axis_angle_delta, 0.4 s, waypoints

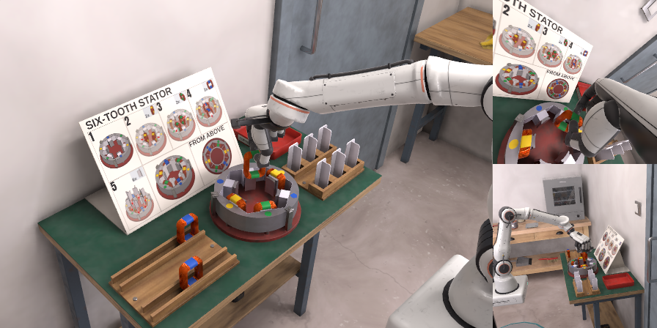R 651 140 145, 4 -3 -100, 87 -48 5, 5, tips 25 47 154, 26 83 156, 9 64 89, -14 61 79, -31 60 72. Base. Camera -103 924 961, 56 -56 -61, -68 -73 4

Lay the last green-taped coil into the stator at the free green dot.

position: 0.1 0.0 -8.3; rotation: -0.52 -0.85 0.10 5.4; gripper: 0.0; thumb: 0.1 1.3 -0.6; index: 0.2 -1.3 -0.7; middle: 0.0 -0.1 0.1; ring: 0.0 0.0 0.0; little: 0.1 0.0 0.0
base: 0.0 0.0 0.0
